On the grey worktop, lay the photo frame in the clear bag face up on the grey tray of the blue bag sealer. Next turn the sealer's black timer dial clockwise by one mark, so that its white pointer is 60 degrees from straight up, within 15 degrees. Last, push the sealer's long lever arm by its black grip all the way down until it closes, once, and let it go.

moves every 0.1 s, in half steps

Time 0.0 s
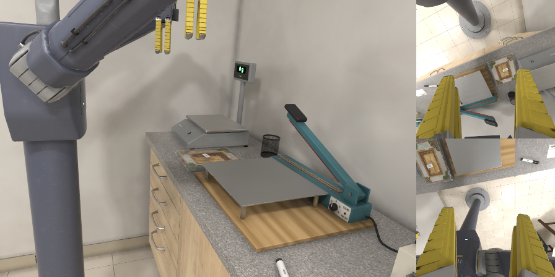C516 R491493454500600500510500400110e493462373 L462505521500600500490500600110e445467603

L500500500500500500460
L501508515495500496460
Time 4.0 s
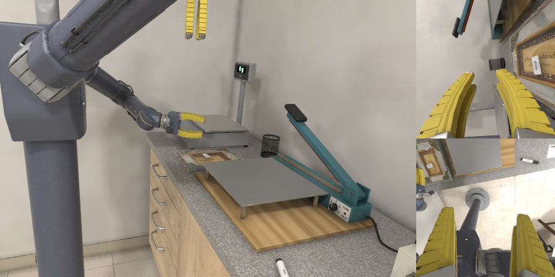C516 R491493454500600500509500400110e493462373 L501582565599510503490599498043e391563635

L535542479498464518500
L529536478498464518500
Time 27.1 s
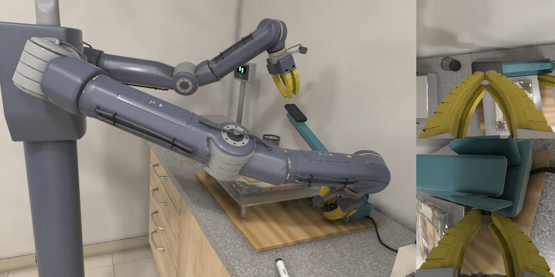C516 R599607454498577564530562427016e515550404 L579534528546587518537500407000e481527538

R501504504524502511510
R499504504514502507508
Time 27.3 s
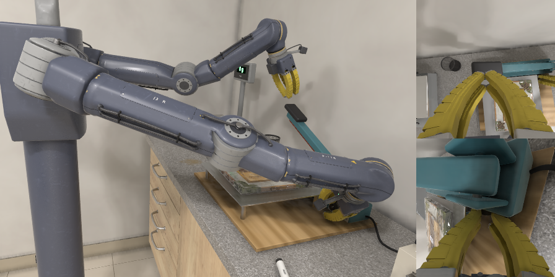C516 R599607454496571570528568432017e517547410 L579534528546587518537500407000e481527538

hold
R499506504502500501500
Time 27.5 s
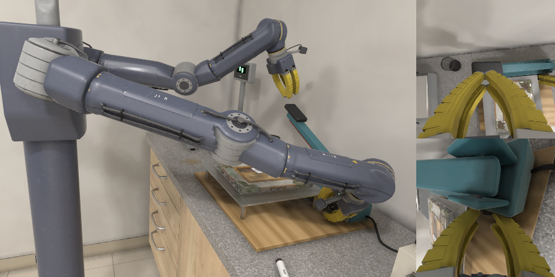C516 R599607454496571570527569433025e518545414 L579534528546587518537500407000e481527538

hold
R502510501494500498500
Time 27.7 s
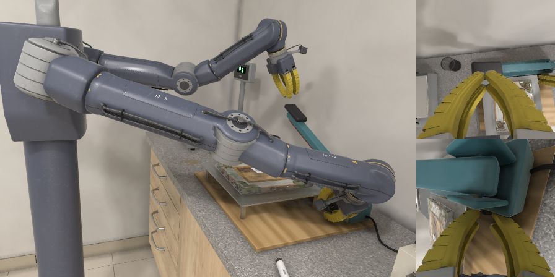C516 R599607454496571570527569432023e518545414 L579534528546587518537500407000e481527538

R501508503485500495500
R500506500480500491500
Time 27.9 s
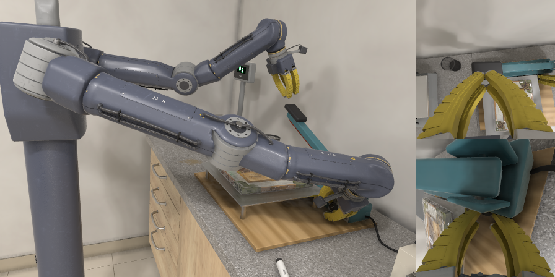C516 R599607454497576565528563428023e517547410 L579534528546587518537500407000e481527538

R500506500475500487500
R500506500471500485500
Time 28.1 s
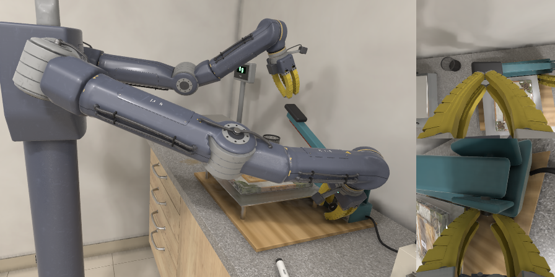C516 R599607454501582557531554422025e515549404 L579534528546587518537500407000e481527538

R499506502469500485500
R500506500469500485500
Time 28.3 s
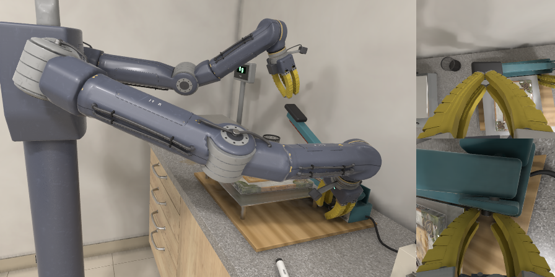C516 R599608454505588547534543416025e514549400 L579534528546587518537500407000e481527538

R500506500472500488500
R502504501478500490500
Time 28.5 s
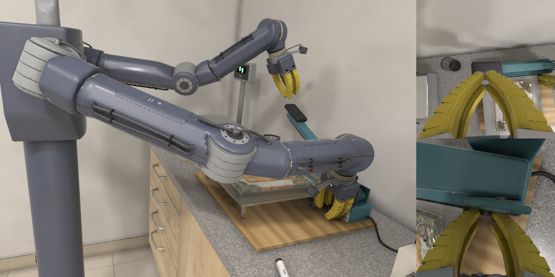C516 R599608454509592538535533412025e514549399 L579534528546587518537500407000e481527538

R501502503487500495500
hold
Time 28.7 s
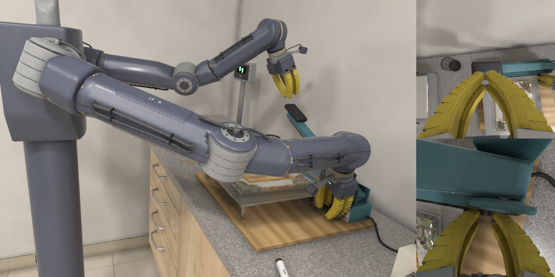C516 R599608453510593535536529411025e514548399 L579534528546587518537500407000e481527538

hold
R501502504500500500475
